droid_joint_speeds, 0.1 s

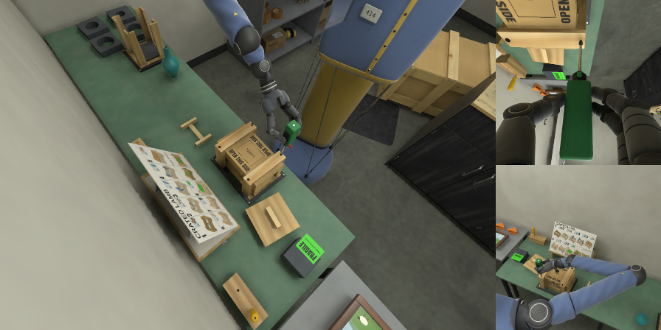R joints 100 67 -119 135 -22 -8 -8, 608 -128 339, 33 70 -64, -90 43 0, 36, tips 0 -30 176, 15 29 178, -15 29 177. Torso joints 867. Base. Camera 1121 -84 1059, -40 -15 -90, -47 88 6

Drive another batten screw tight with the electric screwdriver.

[-0.01, -0.01, 0.00, -0.01, 0.01, -0.01, 0.00, 0.86, 0.000, 0.000, 0.000, 0.000, 0.000, 0.000, 0.000, 0.000, 0.000, 0.000, 0.000, 0.000, 0.00]
